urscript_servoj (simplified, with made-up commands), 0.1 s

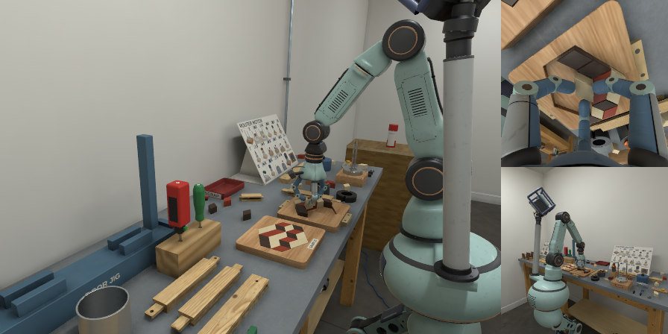R joints 2 3 134 0 33 60, 310 -14 55, 2 -1 -100, 48 -88 2, 28, tips 0 -24 133, 19 10 133, -18 10 132. Torso joints 233. Base. Camera 21 1004 487, 44 -85 -29, -89 -46 2
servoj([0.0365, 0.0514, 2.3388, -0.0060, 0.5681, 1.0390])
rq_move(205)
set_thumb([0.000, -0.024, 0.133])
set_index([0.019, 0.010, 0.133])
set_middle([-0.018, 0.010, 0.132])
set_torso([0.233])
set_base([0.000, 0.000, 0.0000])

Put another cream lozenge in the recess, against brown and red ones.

servoj([0.0365, 0.0652, 2.3452, -0.0066, 0.5475, 1.0385])
rq_move(232)
set_thumb([0.000, -0.022, 0.131])
set_index([0.015, 0.008, 0.130])
set_middle([-0.016, 0.010, 0.131])
